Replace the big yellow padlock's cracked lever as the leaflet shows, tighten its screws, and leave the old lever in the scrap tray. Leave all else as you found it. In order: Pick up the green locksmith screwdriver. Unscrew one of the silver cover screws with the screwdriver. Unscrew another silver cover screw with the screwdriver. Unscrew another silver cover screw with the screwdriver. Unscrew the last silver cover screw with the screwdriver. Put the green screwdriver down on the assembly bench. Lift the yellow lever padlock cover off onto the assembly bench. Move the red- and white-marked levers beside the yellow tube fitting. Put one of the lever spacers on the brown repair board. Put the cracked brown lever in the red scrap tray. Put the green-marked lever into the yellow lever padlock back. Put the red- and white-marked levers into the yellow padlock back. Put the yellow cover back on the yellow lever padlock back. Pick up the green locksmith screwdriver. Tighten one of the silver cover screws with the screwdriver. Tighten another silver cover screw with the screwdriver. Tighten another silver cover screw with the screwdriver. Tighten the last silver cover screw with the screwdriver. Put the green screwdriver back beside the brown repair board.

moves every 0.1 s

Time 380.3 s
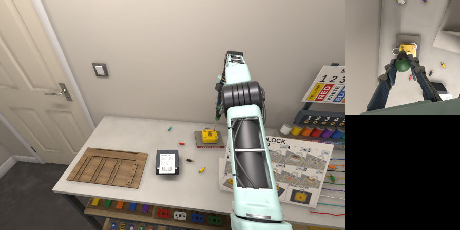C540 R568632423501600506520505402031e546559334

R500501500501553503500
R500501500501554503500
R500501501500549503500
R500500501
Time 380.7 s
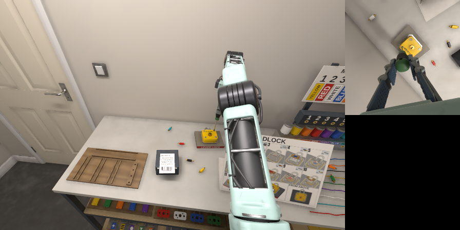C540 R568632423501600506445505417031e544559335

R500497500500503500500
R500488500500495499500
R501480500500492499500
R501485500500475499500
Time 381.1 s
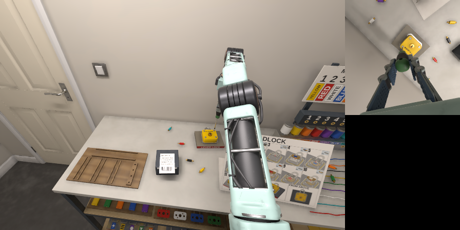C540 R568628423501600506447506415031e544559334

R500495500500456498500
R500500500500446497500
R500500500500444496500
R500499500500444496500e501500501
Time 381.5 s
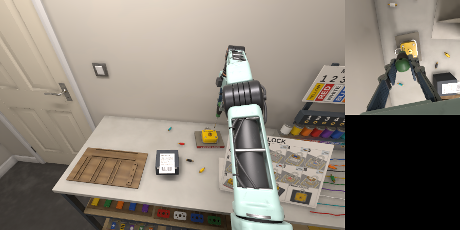C540 R568627423501600506518506402031e546558334

R500499500499446497500
R499500500499445497500
R500501499500445496500
R500500500500444496500
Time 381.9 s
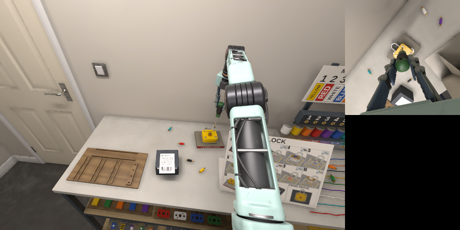C540 R568627423501600506585502447031e547558334

R500499500500444496500
R501500500499445497500
R500499499499444497500
R500500500500445497500
